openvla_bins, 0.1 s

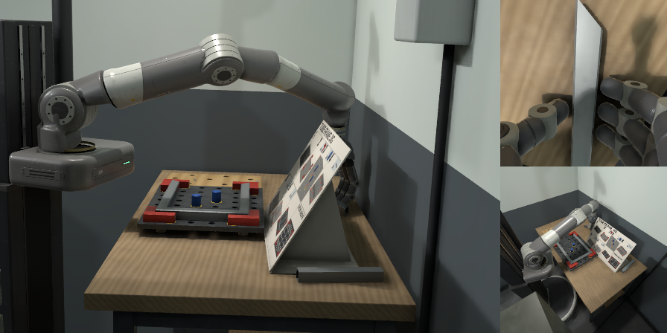R 229 87 1913, -4 98 20, 94 -3 33, 32, tips 0 -29 176, 30 27 178, 0 26 178, -30 27 178. Base. Camera 483, 4 -98 -21

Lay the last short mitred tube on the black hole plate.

128 129 128 128 128 128 44 128 130 127 128 128 128 128 128 128 128 128 128 128 128 128
